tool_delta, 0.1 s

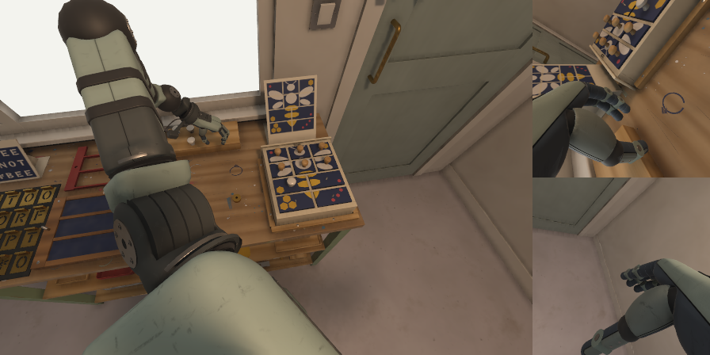R 519 356 -71, 0 100 0, 73 0 69, 81, tips 13 -10 103, 18 89 104, 3 90 105, -11 90 102. L -173 585 502, -2 100 1, -99 -1 -13, 38, tips 13 -14 104, 20 -64 105, 5 -65 105, -8 -34 55. Base. Head 47 58. Camera 715, 0 85 52, 100 0 0

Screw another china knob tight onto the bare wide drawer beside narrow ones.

R500500500500500500500 L478529501500499469499t501500500i500500500m500500500r500500500 B500500500 E500500
